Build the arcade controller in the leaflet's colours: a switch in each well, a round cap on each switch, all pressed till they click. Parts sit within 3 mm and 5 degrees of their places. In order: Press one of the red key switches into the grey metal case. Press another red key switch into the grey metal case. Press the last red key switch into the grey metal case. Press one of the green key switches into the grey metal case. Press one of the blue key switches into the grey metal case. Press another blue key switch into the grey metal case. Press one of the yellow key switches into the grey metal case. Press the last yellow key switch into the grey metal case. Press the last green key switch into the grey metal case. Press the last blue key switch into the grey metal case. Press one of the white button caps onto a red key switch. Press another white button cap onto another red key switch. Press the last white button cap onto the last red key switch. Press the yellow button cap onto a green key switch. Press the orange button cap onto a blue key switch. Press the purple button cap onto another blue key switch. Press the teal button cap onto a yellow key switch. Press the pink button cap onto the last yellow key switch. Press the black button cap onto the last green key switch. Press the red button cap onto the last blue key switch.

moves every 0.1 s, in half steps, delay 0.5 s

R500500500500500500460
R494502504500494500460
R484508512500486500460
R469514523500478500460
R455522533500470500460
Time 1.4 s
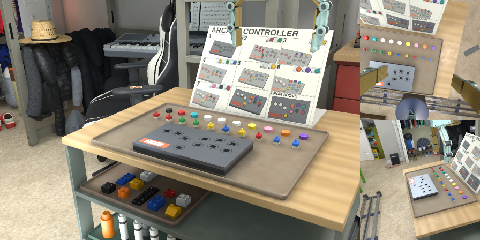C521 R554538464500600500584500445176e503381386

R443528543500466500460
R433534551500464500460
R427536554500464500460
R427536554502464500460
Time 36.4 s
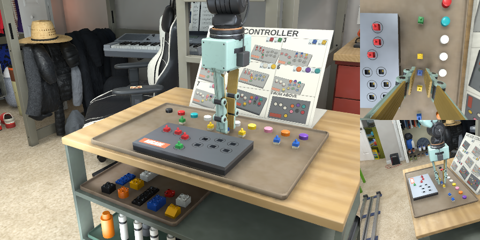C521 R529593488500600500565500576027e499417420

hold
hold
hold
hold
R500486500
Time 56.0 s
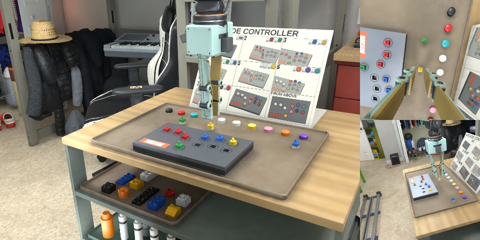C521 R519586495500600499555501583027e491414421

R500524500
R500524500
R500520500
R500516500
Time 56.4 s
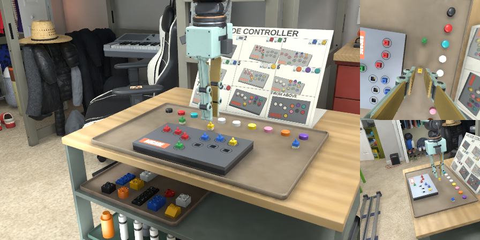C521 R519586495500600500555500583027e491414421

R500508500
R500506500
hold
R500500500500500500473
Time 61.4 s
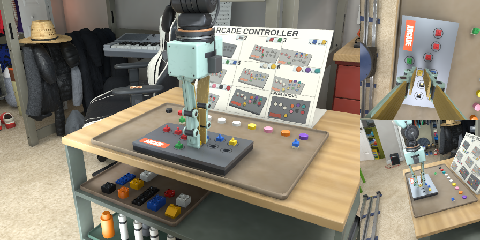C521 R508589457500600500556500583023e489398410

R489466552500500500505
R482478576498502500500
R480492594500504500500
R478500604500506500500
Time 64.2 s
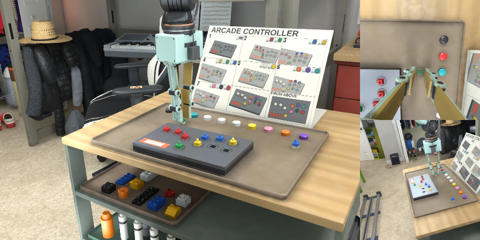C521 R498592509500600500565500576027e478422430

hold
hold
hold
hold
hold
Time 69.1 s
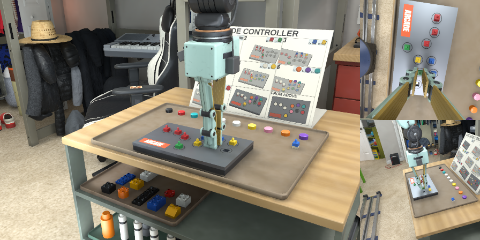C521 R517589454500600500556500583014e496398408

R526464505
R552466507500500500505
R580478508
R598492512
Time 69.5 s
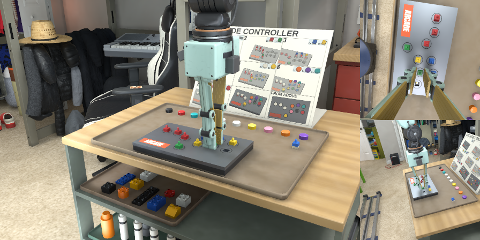C521 R517589454500600500556500583022e496398408

R608500514
R608500514
R606500514500500498500
R604502512
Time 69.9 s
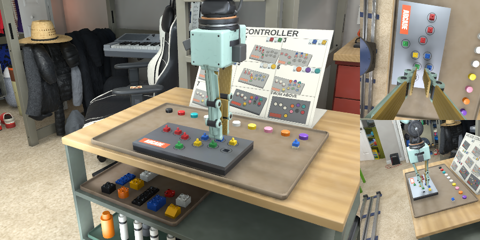C521 R523582455500600500556499583022e497394404

R594506512
R580510510
R556518509
R534522505
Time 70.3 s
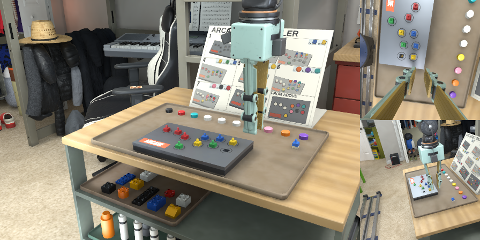C521 R546581457499600500556501583027e511399401

R514520502
R504514500
hold
R500502500
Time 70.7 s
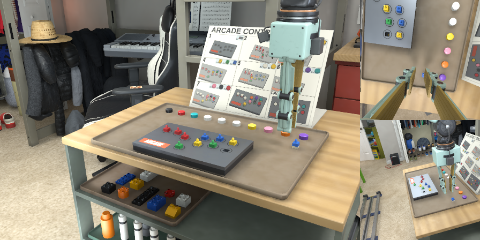C521 R566582460498600499556502583027e522407399

hold
hold
R500508502
R500516502
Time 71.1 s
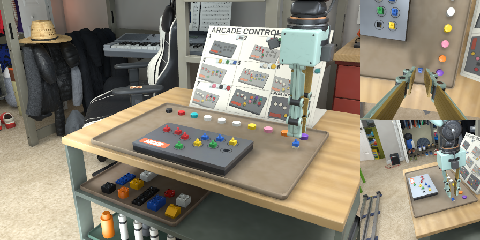C521 R571586460499600500556501583027e525411400

R500524500
R500526500
R500522500
R500516500
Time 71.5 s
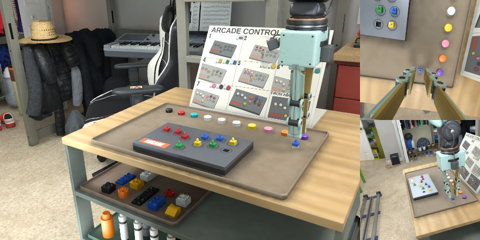C521 R571586460500600500556500583027e525411400

R500508500
R500506500
hold
R500500500500500500473
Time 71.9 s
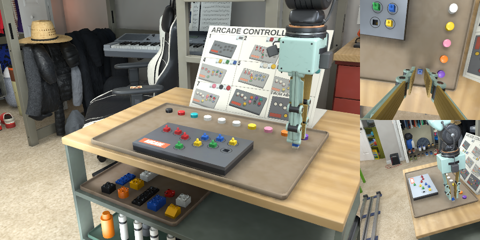C521 R571591460500600500556500583027e526414402

hold
hold
hold
hold
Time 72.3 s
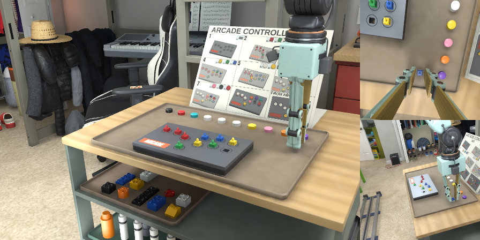C521 R571593460500600500556500583027e527416403

hold
hold
hold
R500488500
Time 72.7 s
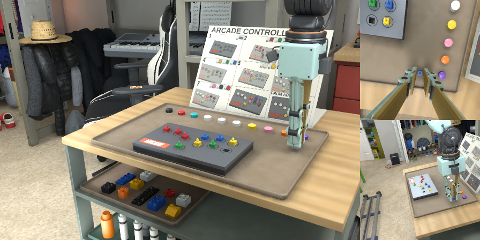C521 R571593460500600500556500583014e527416403

R498472500
R486452496
R472442491
R444448485
R420466478
R407484474
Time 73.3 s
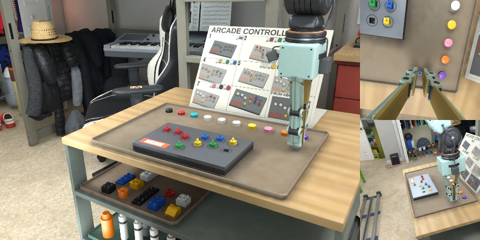C521 R571593460500600500556500583014e526415402

R405494472
R405500472
R405502474
R414502476
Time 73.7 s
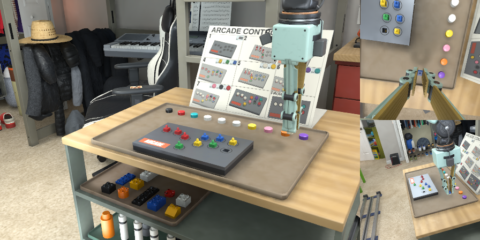C521 R566582459501600501556499583014e520405399

R428506478
R448510485
R464514489
R482514496
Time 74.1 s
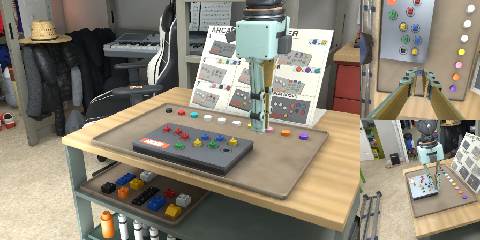C521 R543579453502600501556498583014e508395398

R492510498
hold
R500502500
hold
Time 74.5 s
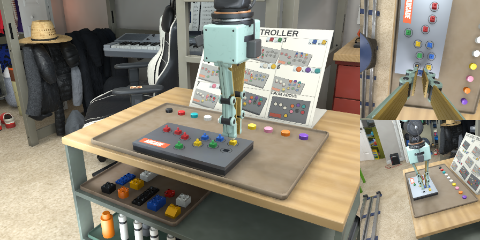C521 R527580449501600500556499583014e500392400

hold
R500508500
R500518500
R500522500
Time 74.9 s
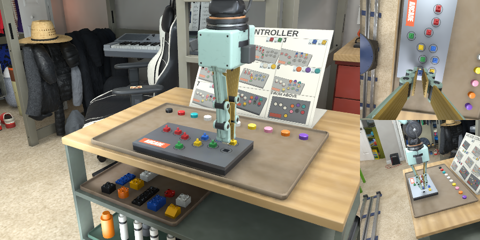C521 R525583448500600500556500583014e500393401

R500520500
R500516500
R500514500
R500512500
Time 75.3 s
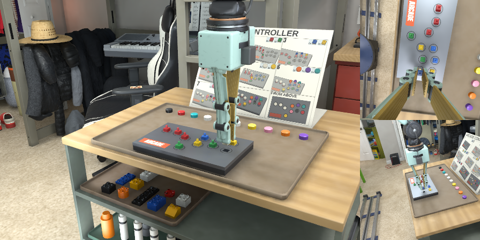C521 R525584448500600500556500583014e500393401

R500514500
R500514500
R500516500500500500500
hold
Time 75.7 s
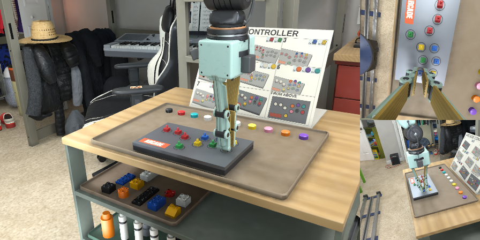C521 R525588448500600499556501583014e501397404

hold
R500508500
R500502500500500500510
R500500500500500500508
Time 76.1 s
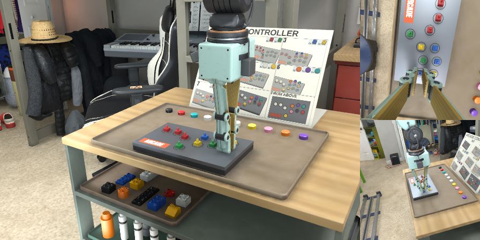C521 R525589448500600500556500583014e502398404

hold
hold
R500498500
R500486500
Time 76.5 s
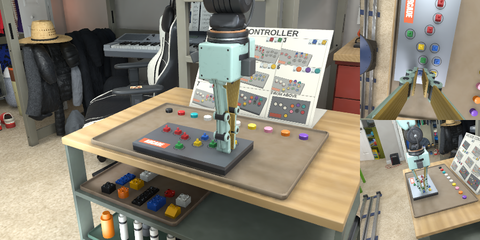C521 R525589448500600500556500583014e502398404

R498474504
R498466522
R495466544500500500513
R493478570
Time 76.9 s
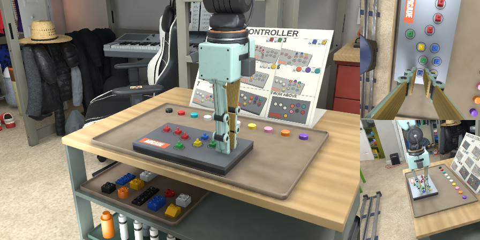C521 R525589448500600500556500583022e502398404

R490490588
R490500598
R488500598
R488500598
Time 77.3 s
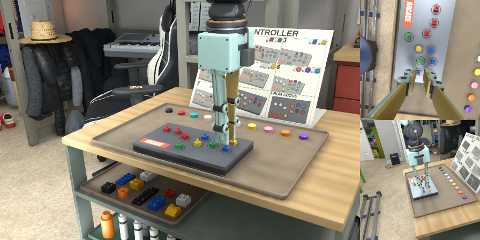C521 R524584451500600501556500583022e500395403

R490504600
R490502598
R488502598
R488502598
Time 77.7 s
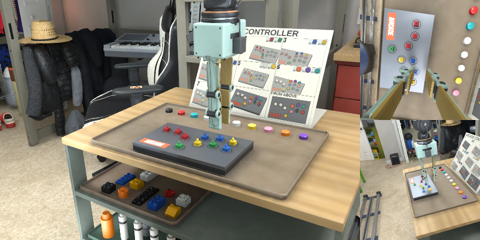C521 R523581470500600499556501583035e495399408

R490504596
R490510584
R493518570
R497526546
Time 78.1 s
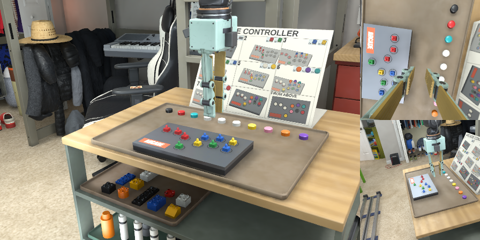C521 R520581492499600498556502583035e492409417

R497530526
R498522510
R500514504
hold
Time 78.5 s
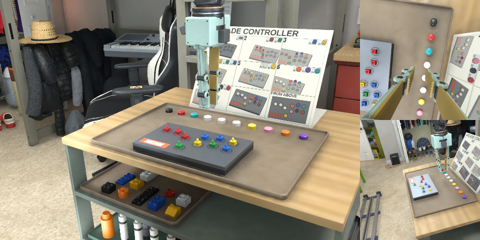C521 R518582511499600498556502583035e489421426

hold
hold
hold
R500508500
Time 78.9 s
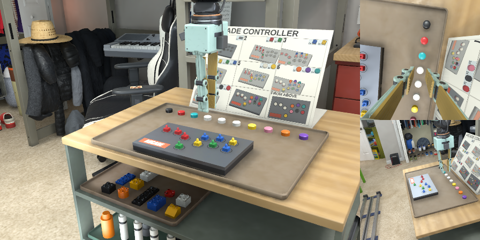C521 R518587516500600499556501583035e489429430

R500518500
R500526500
R500526500
R500522500
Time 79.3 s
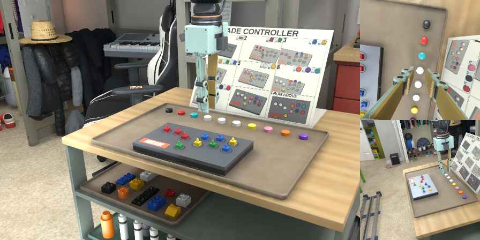C521 R518588516500600500556500583035e489428430

R500516500
R500510500
hold
hold
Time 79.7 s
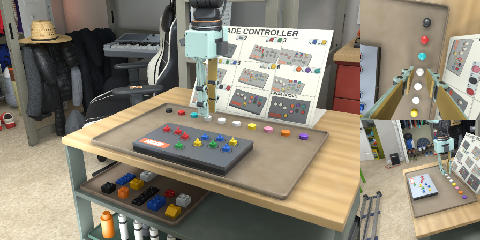C521 R518592516500600500556500583035e489431431

R500500500
R500500502500500500465
hold
R500500500
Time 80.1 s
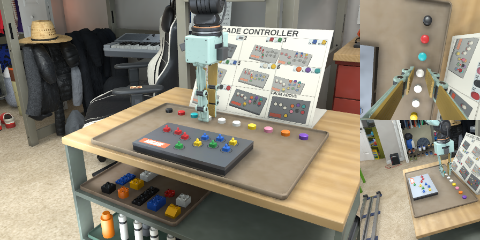C521 R518595516500600500556500583035e489433432

hold
hold
hold
hold
hold
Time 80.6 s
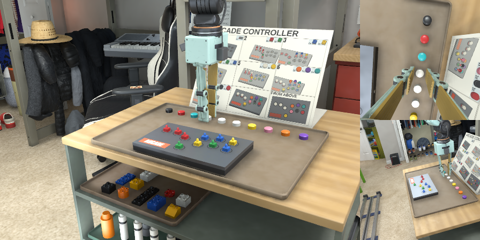C521 R518595517500600500556500583034e489433432

R500488500
R498472498
R494450492
R486438484
R467442461
R449454441
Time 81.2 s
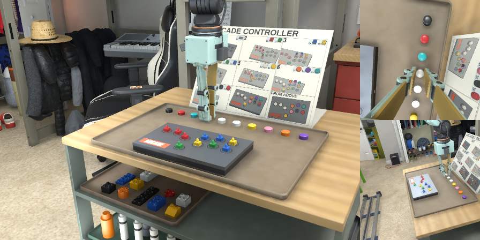C521 R518595516500600500556500583023e489433432

R439474429
R436490425
R434502423
R436502423
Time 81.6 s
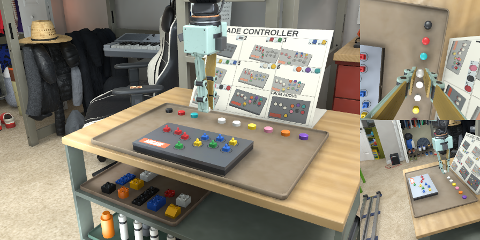C521 R517586515500600501556499583023e488425428

R443502431
R451504443
R463510457494500502500
R475512471
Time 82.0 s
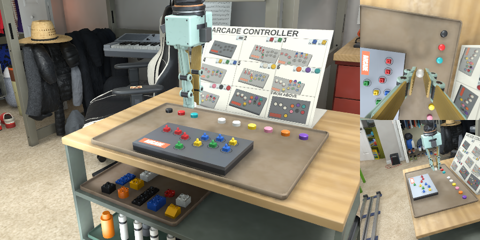C521 R504579500501600502556498583023e480408421

R486514486
R496510494
R500506498
hold
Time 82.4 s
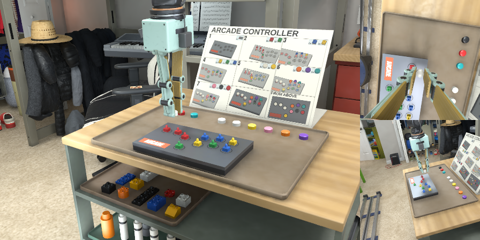C521 R491580486501600502556498583023e473400417

hold
R498506500
R498512502
R498516502
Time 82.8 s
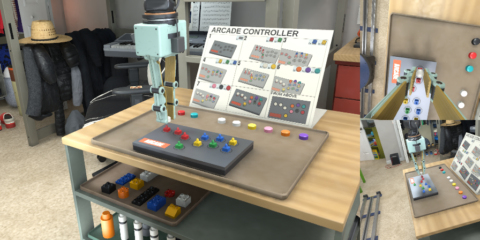C521 R487582482500600500556500583023e472400417

R500512500
R500510500502500500500
R500512500
R500512500
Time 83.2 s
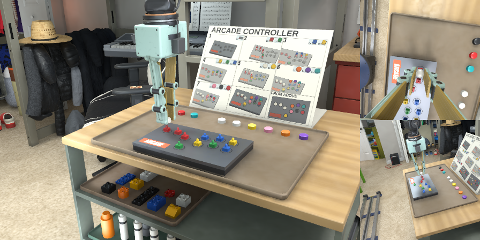C521 R487583481500600500556500583023e472400418

R500512500
R500512500
hold
hold
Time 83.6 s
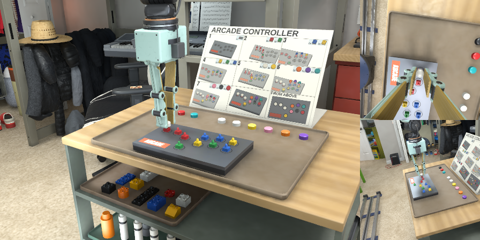C521 R487586482500600500556500583023e472402419

R500506500
R500502500498500500510
R500500500498500500505
hold
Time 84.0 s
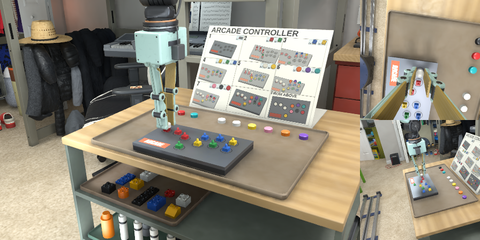C521 R487586482500600500556500583023e472403419

hold
hold
hold
R500498500
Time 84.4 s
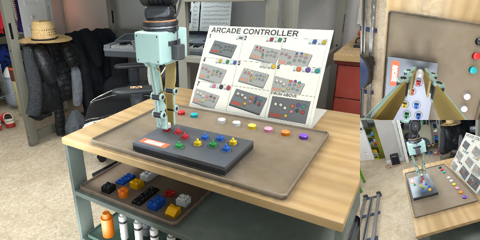C521 R487586482500600500556500583025e472403419

R500486500
R504474502500500500507
R524470517
R545474533
R567486547
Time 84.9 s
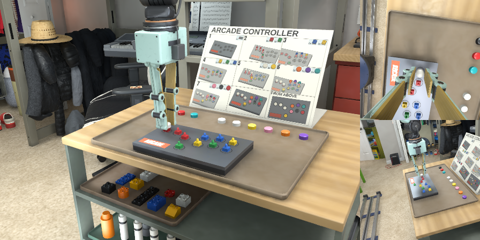C521 R487586482500600500556500583028e472403420

R579494556
R585502558
R585502558
R585500560
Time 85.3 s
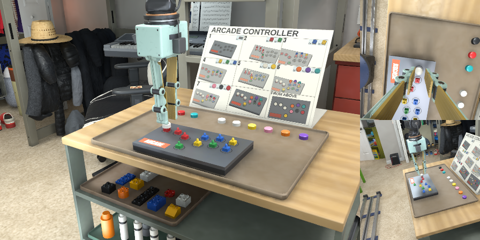C521 R489582483500600500556500583035e473400418

R583504558504500498500
R571516550
R557528539
R535534525
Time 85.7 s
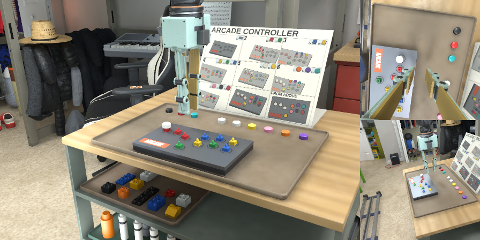C521 R506580494499600498556502583035e482407420

R518532512
R506524504
R502516500
R500506500
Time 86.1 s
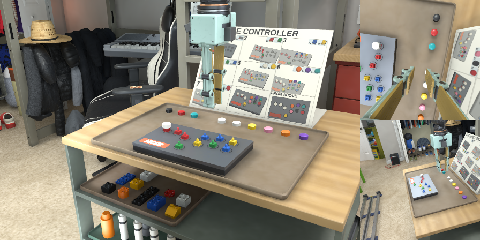C521 R523581506498600498556502583035e492419424

hold
hold
hold
R500510500
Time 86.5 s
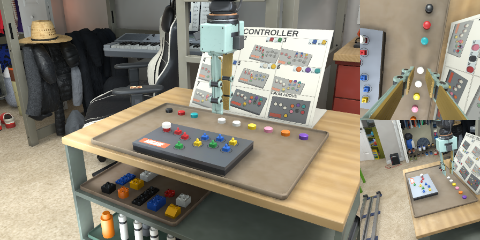C521 R528587509499600499556501583035e496426426

R502518500
R502526500
R500524500
R500522500
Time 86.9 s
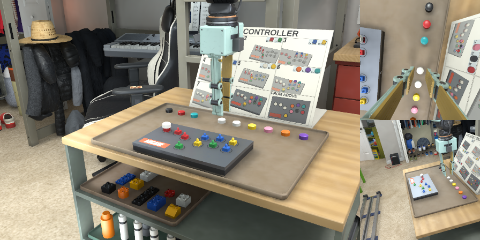C521 R528588509500600500556500583035e495426426

R500518500
R500510500
R500504500
hold
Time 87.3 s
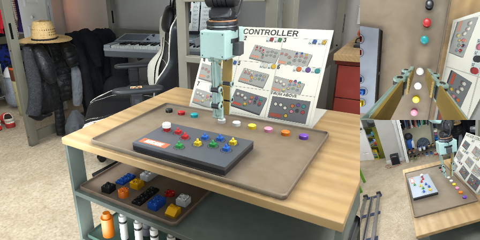C521 R529591509500600500556500583035e496429427

R500500500500500500465
hold
hold
hold
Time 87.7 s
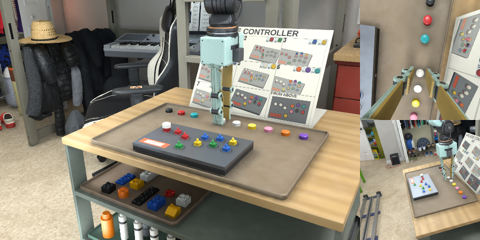C521 R529595509500600500556500583035e496431428

hold
hold
hold
hold
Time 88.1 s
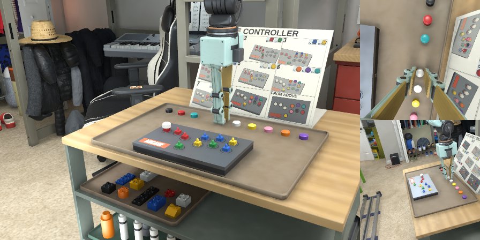C521 R529595509500600500556500583023e496431428

R500488500
R498472500
R492450492
R484438482
R465440463
R445456445
R433478433
